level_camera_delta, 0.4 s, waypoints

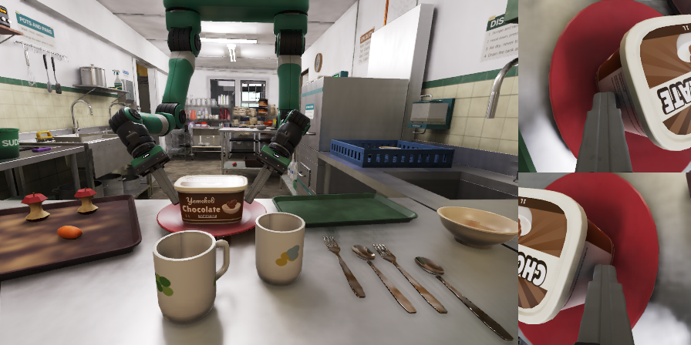R -204 210 594, 58 76 -30, -81 51 -29, 0. L -21 209 607, -51 76 -41, -86 -48 17, 0. Base. Camera 265, 0 23 97, 100 -2 0

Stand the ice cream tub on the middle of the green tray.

R505500501499500500500 L495500500500500500500 B500500500
